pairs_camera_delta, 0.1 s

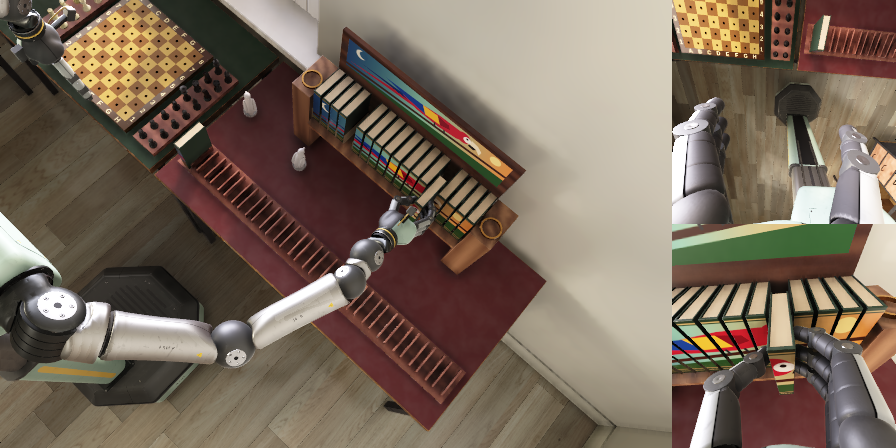R 211 -45 1337, 61 -50 61, 73 66 -19, 20, tips 0 -21 144, 23 17 147, 0 17 146, -23 16 147. L -602 -333 1167, -6 30 95, 74 65 -16, 126, tips 0 76 145, 23 -74 147, 0 -74 147, -23 -74 147. Base. Camera 1552, 6 -30 -95

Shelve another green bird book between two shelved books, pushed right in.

R: position x=+9 y=-10 z=+9 rotation rx=+0.1 ry=+0.3 rz=+0.1 grip=-15 thumb thumb_x=+0 thumb_y=+24 thumb_z=-11 index index_x=+0 index_y=-15 index_z=-6 middle middle_x=+0 middle_y=-13 middle_z=-5 ring ring_x=+0 ring_y=-15 ring_z=-6 | L: position x=+0 y=+0 z=+0 rotation rx=-0.1 ry=+0.1 rz=+0.0 | base forward=+0 left=+0 turn_left=+0.0
